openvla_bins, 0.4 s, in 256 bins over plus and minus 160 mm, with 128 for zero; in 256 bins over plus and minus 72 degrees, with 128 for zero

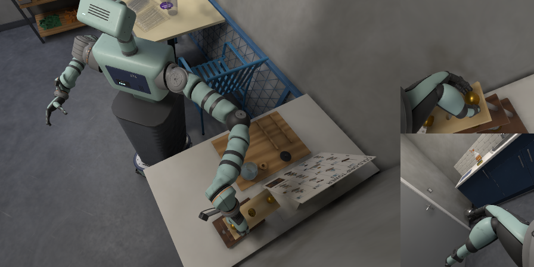R -705 -75 1064, 48 82 -31, -86 51 1, 81, tips 13 -10 103, 18 89 104, 3 90 105. L 120 322 756, -3 47 88, -77 -57 28, 30, tips 13 -17 105, 20 -60 105, 5 -60 105. Base. Camera 1115, 3 -48 -88

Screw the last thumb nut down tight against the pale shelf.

127 129 128 128 128 128 255 128 128 128 128 128 128 128 128 128 127 128 127 128 112 98 61 128 123 128 128 132 128 128 132 128 128 128 128
